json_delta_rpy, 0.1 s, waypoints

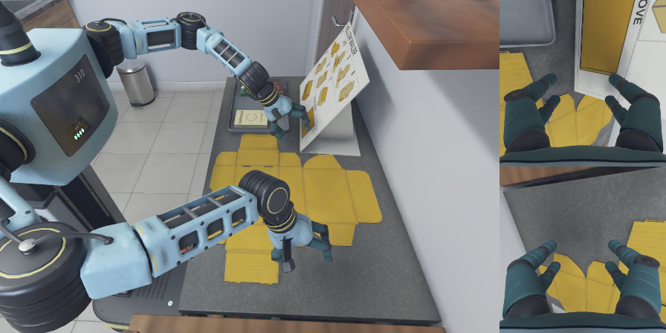R 634 -185 928, 42 2 -91, -91 -4 -42, 72, tips 19 -44 131, 19 44 132, -19 44 132, -19 -44 132. L 612 237 927, 57 3 -82, 82 4 57, 72, tips 19 44 131, 19 -44 131, -19 -44 131, -19 44 131. Base. Camera 564 -476 1494, -10 69 -72, 99 11 -4

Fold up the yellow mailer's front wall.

{"right": {"position": {"x": 2.0, "y": 1.0, "z": -6.8}, "rotation": {"roll": 0.3, "pitch": -0.2, "yaw": 0.1}, "thumb": {"thumb_x": 0.0, "thumb_y": -0.5, "thumb_z": 0.1}, "index": {"index_x": 0.0, "index_y": 0.2, "index_z": 0.0}, "middle": {"middle_x": 0.0, "middle_y": 0.2, "middle_z": 0.0}, "ring": {"ring_x": 0.0, "ring_y": -0.1, "ring_z": 0.0}}, "left": {"position": {"x": 0.3, "y": 1.2, "z": -0.4}, "rotation": {"roll": 0.0, "pitch": -0.2, "yaw": 0.0}, "index": {"index_x": 0.0, "index_y": 0.0, "index_z": -0.1}, "middle": {"middle_x": 0.0, "middle_y": 0.0, "middle_z": -0.1}, "ring": {"ring_x": 0.0, "ring_y": 0.1, "ring_z": -0.1}}, "base": {"forward": 0.2, "left": -0.4, "turn_left": -0.1}}
